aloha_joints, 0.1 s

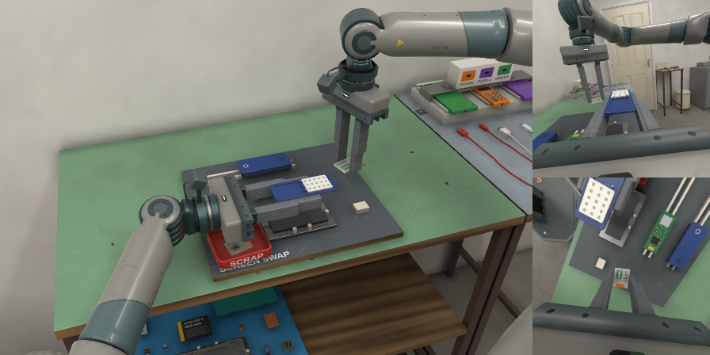R joints 105 51 -100 100 -81 89 -38, 609 -322 95, 0 1 -100, 100 -7 0, 33. L joints 57 14 -60 78 137 -60 103, 569 -176 111, -37 -93 0, -93 37 0, 47. Torso joints 618. Base. Camera 61 319 671, 63 -50 -60, -63 -78 -1
[1.000, 0.236, -1.045, 1.362, 2.393, -1.054, 1.798, 0.37, 1.825, 0.893, -1.741, 1.752, -1.411, 1.560, -0.655, 0.26, 0.618, 0.000, 0.000, 0.000]

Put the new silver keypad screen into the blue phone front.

[1.000, 0.237, -1.044, 1.362, 2.393, -1.054, 1.798, 0.29, 1.897, 0.832, -1.698, 1.753, -1.343, 1.628, -0.499, 0.23, 0.618, 0.000, 0.000, 0.000]
